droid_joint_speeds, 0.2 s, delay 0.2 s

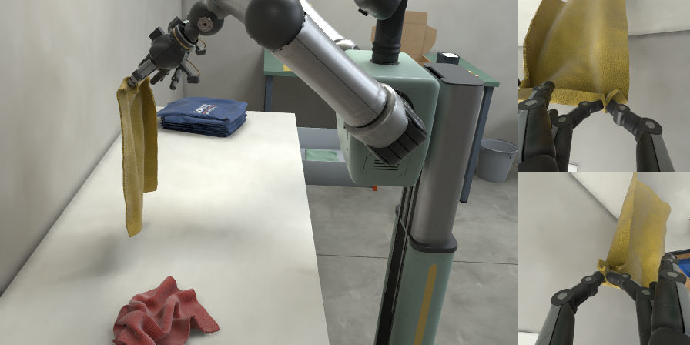R joints 131 49 -98 111 -68 -3 18, 632 -177 1291, 71 22 -67, -58 71 -39, 2, tips 0 -8 145, 23 88 141, 0 11 145, -23 78 145. L joints 132 22 -100 103 -70 -6 71, 635 19 1295, 73 -16 -67, 21 98 0, 1, tips 0 12 143, 23 -77 145, 0 -7 143, -23 -78 145. Torso joints 758. Base. Camera 344 1246 1625, -1 -91 -41, -100 -1 5

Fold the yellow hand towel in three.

[-0.01, 0.00, 0.00, 0.00, 0.01, 0.00, -0.04, 1.00, 0.000, 0.000, 0.000, 0.000, 0.000, 0.000, 0.000, 0.000, 0.000, 0.000, 0.000, 0.000, 0.00, 0.00, 0.00, 0.00, 0.00, 0.00, 0.00, 1.00, 0.000, 0.000, 0.000, 0.000, 0.000, 0.000, 0.000, 0.000, 0.000, 0.000, 0.000, 0.000, 0.000, 0.000, 0.000, 0.00]
